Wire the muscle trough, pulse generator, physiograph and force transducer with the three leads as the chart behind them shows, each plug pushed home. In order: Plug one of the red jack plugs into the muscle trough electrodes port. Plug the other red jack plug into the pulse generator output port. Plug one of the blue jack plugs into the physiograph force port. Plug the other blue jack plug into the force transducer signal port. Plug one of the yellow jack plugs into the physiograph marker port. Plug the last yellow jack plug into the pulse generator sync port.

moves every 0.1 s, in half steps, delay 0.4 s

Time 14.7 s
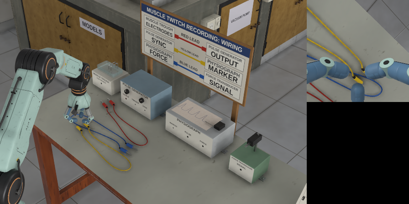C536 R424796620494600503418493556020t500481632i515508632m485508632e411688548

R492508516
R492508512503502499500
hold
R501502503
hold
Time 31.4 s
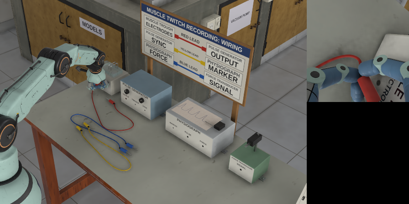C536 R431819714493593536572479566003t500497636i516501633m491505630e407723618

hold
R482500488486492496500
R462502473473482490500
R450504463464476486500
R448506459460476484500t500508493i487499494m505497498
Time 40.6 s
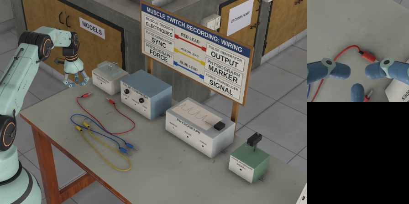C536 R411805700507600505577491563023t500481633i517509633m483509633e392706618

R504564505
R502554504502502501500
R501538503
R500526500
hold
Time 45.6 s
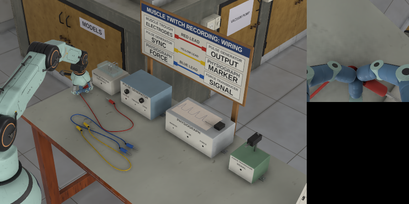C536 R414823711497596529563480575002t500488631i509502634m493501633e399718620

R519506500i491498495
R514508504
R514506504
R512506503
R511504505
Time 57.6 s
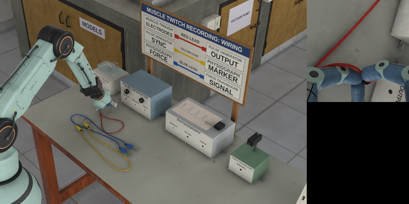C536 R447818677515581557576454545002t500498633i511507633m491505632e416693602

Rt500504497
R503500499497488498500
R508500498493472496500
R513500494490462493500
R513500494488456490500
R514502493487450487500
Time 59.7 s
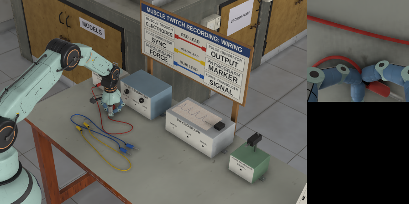C536 R454827671500600509506491599001t500498633i511507633m491505631e419709607

Rt500494499i500499499m498501500
Rt500486500i504502500m495503501
Rt500484501i505503500m494504501
Rt500486500i505504500
Rt500490500i503502500
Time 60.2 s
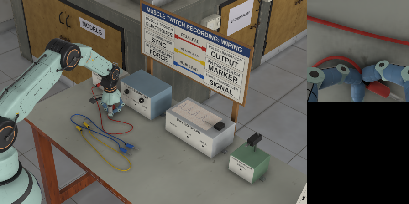C536 R454827671500600509506491599002t500497633i511507633m490505632e419709607

Rt500493500
hold
Rm499500500
Rt500499501
Rt500500501
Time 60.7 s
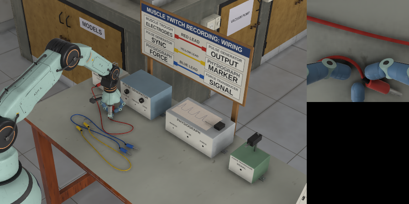C536 R454827671500600509506491599022t500480632i516510633m484509633e419709607

Rt500501501
R500486500t500501501
R499460502t500501501
R501436503500504500500t500502500
R501422503500508500500t500502500
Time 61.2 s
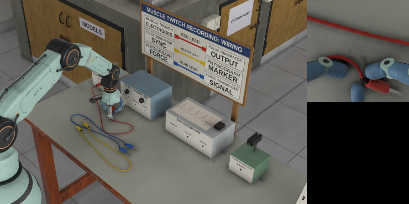C536 R454827671500600509506491599024t500478632i517510633m483509633e419709608

R499426502500508500500
R499440502499508502500t500501500
R501462503499506502500
R501484503
hold
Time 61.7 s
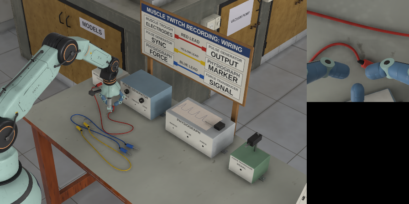C536 R454815671501600509508491599023t500480633i517510633m483509633e418701605

hold
hold
R498522499500498500500
R497546498500494500500
R497564498501492498500
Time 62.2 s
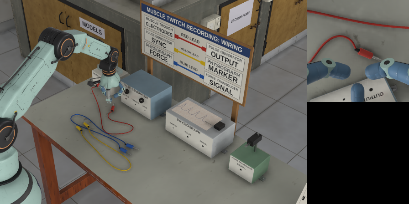C536 R454806672501600509513491599022t500481633i517510633m483509633e416696603

R497568498501494498500
R498562499500496500500
R500552500
R501540498
R500526500
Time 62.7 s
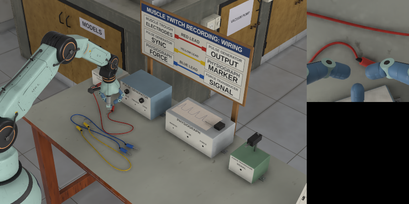C536 R453818671501600509508491599022t500481633i517510633m483509633e418703606

R500512500
hold
hold
hold
hold
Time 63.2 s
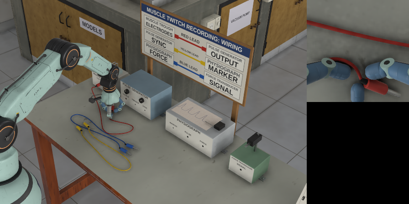C536 R453827671500600509507491599022t500481632i517510633m483509633e419709608

hold
R499504502t500504501i496497500m505498500
R500504504
Ri496497500m505498500
Rt500503501i495498500m505497500
Rt500503501i495498500m505497500
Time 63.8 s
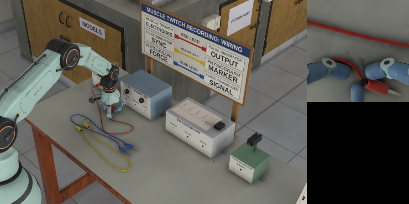C536 R453827671501600509507491599022t500481632i517510633m483509633e419709608

Rt500504501i495498500m502498500
Rt500504500i495497499m500500499
Rt500504500i494497499
Rt500504500
Rt500504500i499500499
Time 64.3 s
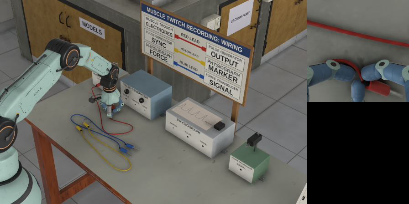C536 R453828671501600509507491599010t500487632i512506633m489506633e419709608

Rt500505500
Rt500501499i496498498m503499498
Rt500503498i493495496m506497496
R500502500t500504496i490493493m509495494
R500492500
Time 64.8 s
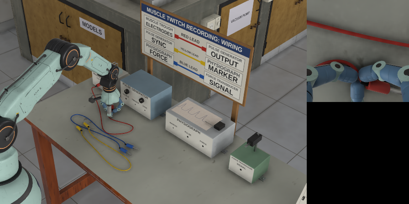C536 R453827671501600509507491599006t500492633i509506634m487507633e419709608

R500480500
R500458500t500503498i493496496m505498497
R500444500t500502499i495497497m504499498
R498444499
R498456499
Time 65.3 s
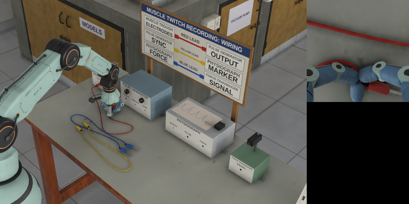C536 R453826672500600509507491599003t500492632i508505633m489505632e419708607

R500474500
hold
hold
hold
hold
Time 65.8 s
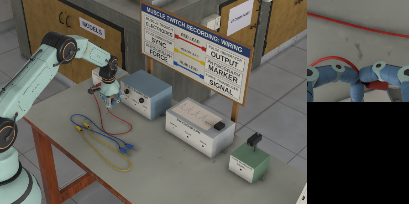C536 R453814671501600509507491599003t500492633i508505634m490505632e417700605

hold
R500518500
R500538500
R502548501
R500548500
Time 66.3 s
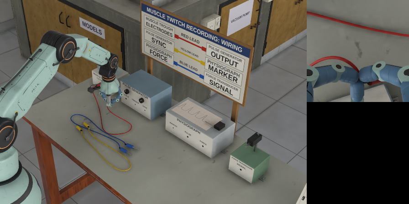C536 R453813671501600509507491599002t500492633i508505634m491504631e417700605

R500542500
R500532500
R500518500
hold
hold
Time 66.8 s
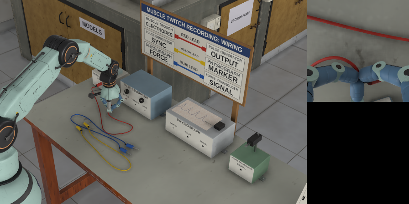C536 R453823671500600509507491599002t500492633i508505634m491504631e418706607

hold
Rt500501499i496497497m500501500
Rt500495499i502501498m496503501
Rt500489500i508504499m492506502
Rt500487500i510506499m491507502
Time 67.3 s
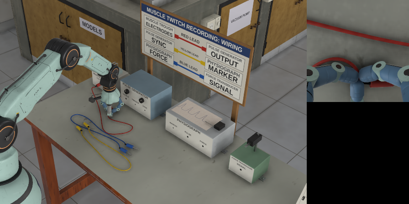C536 R453827672500600509507491599002t500492633i508505634m491504631e419709608

Rt500489501i509506500m492505501
Rt500495500i505503500m496502500
Rt500499500
hold
hold
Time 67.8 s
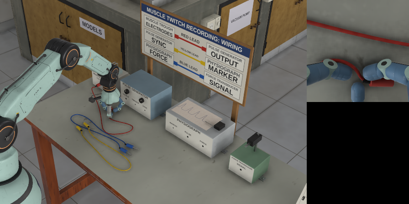C536 R453827672500600509507491599024t500480632i517510632m483510632e419709608

hold
hold
hold
hold
hold
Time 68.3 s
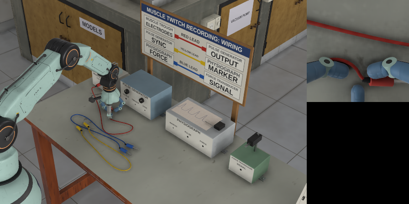C536 R453827672500600509507491599027t500479632i519511632m482511632e419709608

hold
R500474500t500502499i498499499m501499499
R500446500t500504499i496498498m504498498
R500424500t500501500i499499500m501500500
R498418499t500502499i497498499m503498499
R498432499t500498501i501501501m499501501
R500454500t500501500i498499500m502499500
R500478500t500503499i496498498m504498498
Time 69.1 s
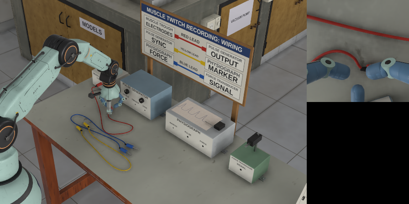C536 R453817672501600509507491599022t500481632i517510631m484509631e417702606

Rt500501500i499499500m501499500
Rt500499501i501501501m499501501
hold
R502504501500498500500
R501522503500494500500
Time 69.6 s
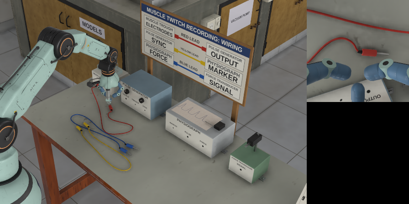C536 R453806671501600509507491599017t500483631i514508631m486508630e416695603

R500544504500490500500
R500562507500486500500
R500568507500486500500
R501564503501490498500
R500554500
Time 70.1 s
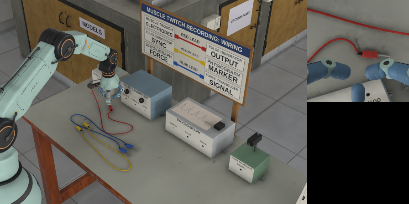C536 R453809672500600509504491600022t500481633i516510632m484510632e416697604

R500538500
R500526500500500500500
R500512500
hold
hold
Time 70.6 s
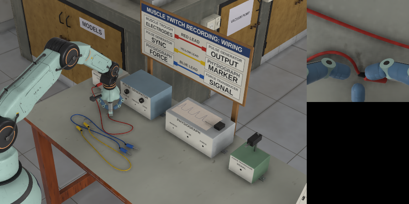C536 R453826673500600509495491600022t500481633i516510632m484510632e418708608

hold
R499504502t500504501i496497500m504498500
R498504503
Rt500504501m504497500
Rt500503501i496498500m504497500
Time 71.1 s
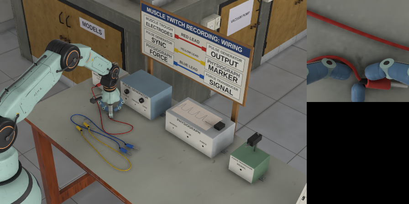C536 R453828673500600509495491600021t500481632i516510632m484510632e419711608

Rt500503501i496498500m504497500
Rt500503501i496498500m504498500
Rt500503501i496498500m502499500
Rt500503501i495498500m500501500
Rt500504501i495498500
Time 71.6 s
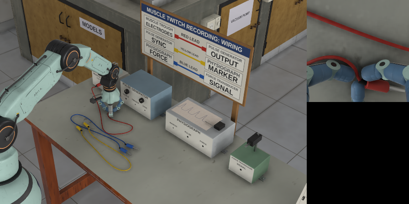C536 R452828673500600509495491600009t500488631i511506633m489506633e419711609

Rt500504500i499500499
Rt500505500i500500499m501500499
Rt500501499i497498498m503498498
Rt500502498i494495496m506497496
R500502500t500504496i491493494m509495494
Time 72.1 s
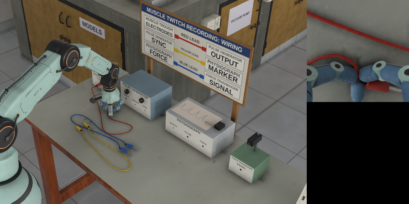C536 R452827673500600509495491600005t500492633i509505634m488506633e419711609

R500492500
R500480500
R498458499t500503498i493496496m506497497
R498444499t500502499i495497497m504498498
R500444500
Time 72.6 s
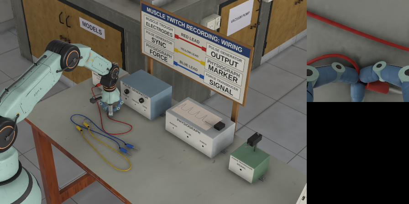C536 R452828673500600509495491600004t500492632i508505633m490506632e419711609

R500456500
R500474500
hold
hold
hold
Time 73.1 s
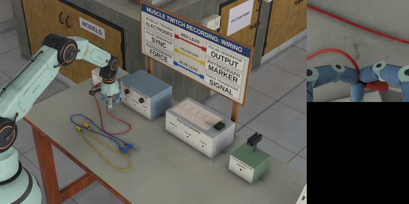C536 R452816673500600509495491599004t500492632i509505633m489505633e417703606

R493500500502514504500
R485502497506532509500
R476502496510546511500
R472500496511554512500
R470502495514558511500
R473504497515558510500t500503498i494496496m505498497
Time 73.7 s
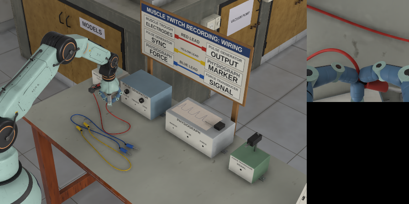C536 R452813673499600509500491600004t500492632i509505633m489505633e417701605

R487514506512548508500t500504498i493496496m506497496
R501524513511536505500t500504497i492496495m507497495
R515530517506520502500t500505497i492495494
R520528517502508501500t500503498i494497496m505498497
R514516511t500502499i495497497m504499498
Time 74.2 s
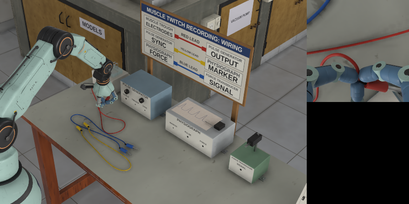C536 R444814673498597523553481583004t500492632i509505633m489505633e415694603

R505504503
hold
hold
hold
R508498498500508500500
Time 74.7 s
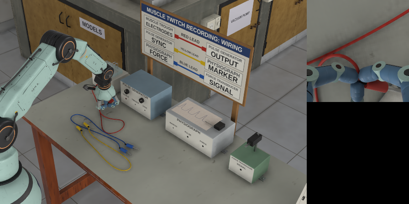C536 R447820677499596527564480574004t500492633i508505633m489505633e417699605

R518496495500516500500
R522496492500520500500
R523496491500522500500
R519498493501520498500
R514498497501514498500
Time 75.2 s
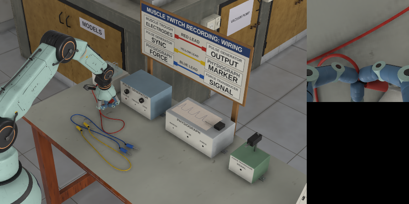C536 R448820676500596527566480573004t500492633i509505633m489505633e417699605

R513502501
R514506504
R514508504
R514506504
R511506505
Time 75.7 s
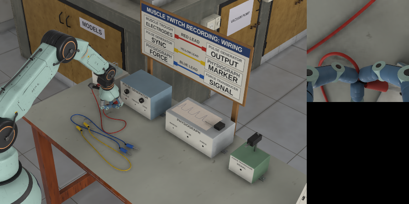C536 R454819675506596527578479559004t500492633i509505633m489505633e418699604

R509506504
R508502503
R505496503
R505490508500498500500
R507486512500494500500
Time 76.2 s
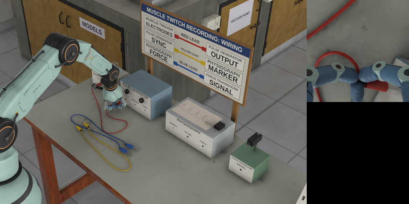C536 R457821676506596527578479559004t500492633i509505633m489505633e420702604

R513492513500490500500
R518496516500490500500t500503498i494497496m505498497
R520498520500492500500t500504497m506499496
R520500520500492500500t500505497i493497495m507499496
R522498521501492498500i492498495m507500496
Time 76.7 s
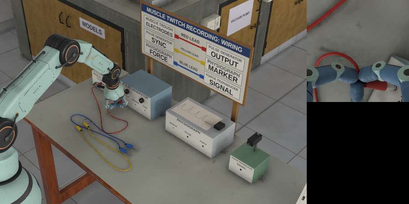C536 R459819678505596527576479562004t500492633i508504633m489504633e420704604

R524498522501492498500t500507497m508500496
R517500518t500507496i491498494
R510498511
R502498504
R496498495
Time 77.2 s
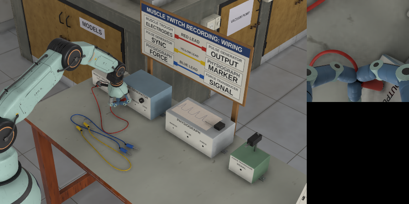C536 R463819681502596526570480568003t500491633i508501633m489501632e422709605

R491498492
R489498491
Rm507499496
hold
Rt500505496
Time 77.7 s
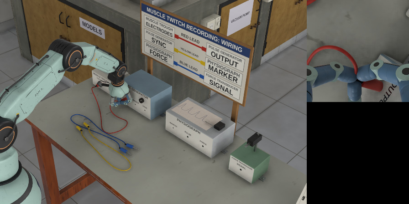C536 R463819681503596527569479569002t500492633i509503633m491502631e422707605

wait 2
Rt500501497i494497495m504500497
Rt500493499i502501498m498503499
Rt500488501i507504499m493505501
Rt500489500i508503499m493505501
Ri508503499m494504501
Ri504501500
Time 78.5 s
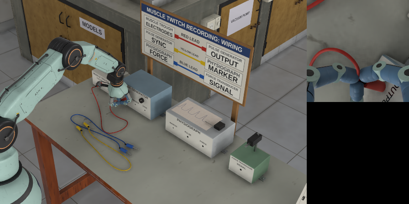C536 R462819680502596527569479569003t500493633i509506633m491504632e422707605

Ri501501501m499501500
R499496497i499500501
R493478488
R485456476
R467442459500504500500
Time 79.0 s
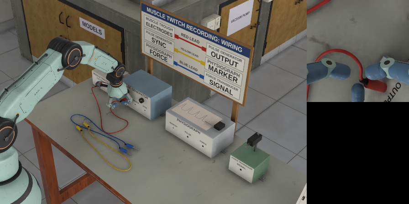C536 R461819680502596527569479569023t500481632i517510632m483510632e422706605

R453440448497512501500
R457458441494532501500
R470482440490554501500
R479496444488564504500
R484500447488566504500
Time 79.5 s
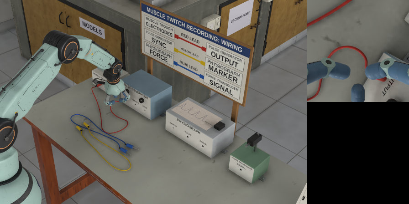C536 R458811675503596527570479568023t500480632i517510633m483510632e419695601

R489502447488568504500
R488502449490566505500
R488504449491566506500
R489504450490566508500
R490502453492564509500
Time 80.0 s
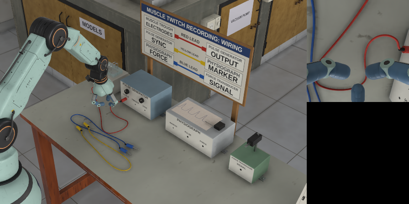C536 R449805657512598514596484524023t500480632i517510633m483510632e411681595

R490502456495556508500
R493502470497540505500
R496500483498524503500
R498500492
R499500497499502502500
